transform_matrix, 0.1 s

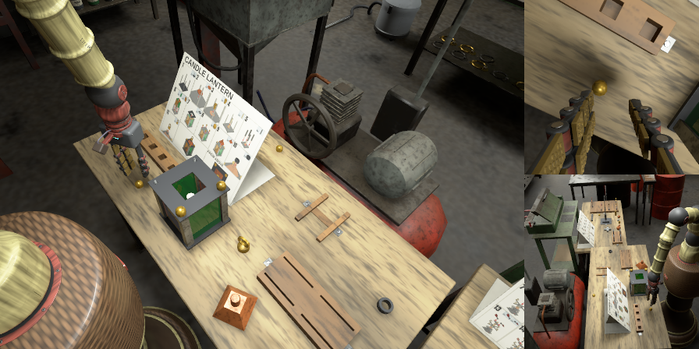R 411 195 103, -1 -1 -100, 34 -94 1, 40. Camera 139 -424 863, 51 34 -79, 61 -79 6
matrix: 0.940 0.341 -0.012 0.411 0.341 -0.940 -0.014 0.195 -0.016 0.009 -1.000 0.103; gripper: 0.040

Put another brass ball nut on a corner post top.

matrix: 0.896 0.445 -0.005 0.407 0.445 -0.896 0.000 0.211 -0.005 -0.002 -1.000 0.078
